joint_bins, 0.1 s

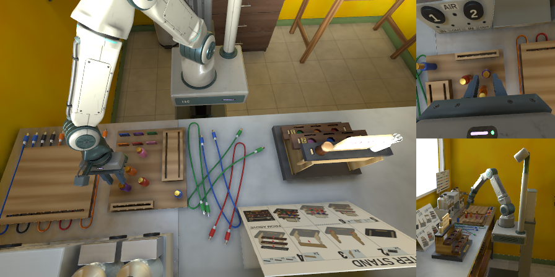R joints 32 29 -5 105 27 32 -58, 536 -290 119, 34 0 -94, 1 -100 0, 30. Torso joints 501. Base. Camera 669 2 740, -40 3 -92, 6 100 1

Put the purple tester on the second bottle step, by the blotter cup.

128 128 128 128 128 128 128 71 128 128 128 128
